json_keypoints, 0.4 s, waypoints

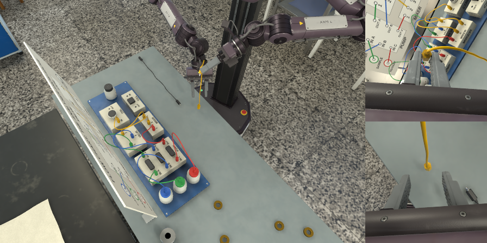R 439 65 101, 42 33 -84, 62 -78 0, 46. L 507 108 347, 71 -49 -50, -64 -16 -75, 12. Base. Camera 1091 399 1046, -44 -28 -85, -56 83 1
{"right": {"points": [388.0, 24.9, 202.3, 418.1, 90.9, 101.1, 459.2, 39.1, 101.2]}, "left": {"points": [421.2, 167.6, 407.2, 496.4, 105.7, 335.1, 517.2, 111.0, 359.6]}, "base": [0.0, 0.0, 0.000]}

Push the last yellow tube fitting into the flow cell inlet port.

{"right": {"points": [403.4, 32.8, 170.6, 433.9, 98.9, 69.6, 475.0, 47.0, 69.8]}, "left": {"points": [421.3, 168.7, 406.7, 500.7, 107.3, 340.2, 513.4, 110.7, 355.2]}}
